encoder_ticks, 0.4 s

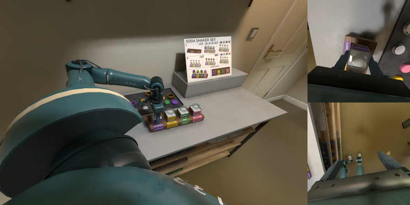R joints 113 39 -101 82 -73 97 -137, 516 -220 280, 0 0 -100, 0 -100 0, 110. L joints 69 89 -84 123 -98 78 14, 327 382 71, 0 -1 -100, 36 93 -1, 55. Torso joints 375. Base. Head 54 40. Camera 80 69 513, 45 62 -64, 81 -59 0
3338,2488,903,2983,1222,3147,487,110,2837,3056,1097,3451,932,2935,2212,55,375,0,0,2048,2659,2502

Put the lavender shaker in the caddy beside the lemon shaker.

3338,2488,903,2983,1222,3147,487,110,2837,3056,1097,3451,932,2935,2212,67,375,0,0,2048,2657,2502
